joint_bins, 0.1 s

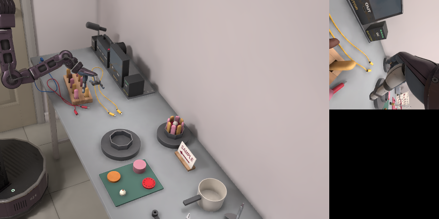R joints -20 14 34 117 -20 -69 8, 258 -513 118, -28 -53 -80, 77 -62 14, 60, tips 13 -11 103, 13 88 104, 5 37 64, -9 34 60, -18 32 57. Torso joints 833. Base. Camera -884 -1508 1295, 68 35 -64, 54 -84 11

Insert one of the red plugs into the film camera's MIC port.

127 127 128 128 128 129 128 186 128 130 128 128 125 128 128 128 128 128 128 127 128 128 127 128 128 128 128
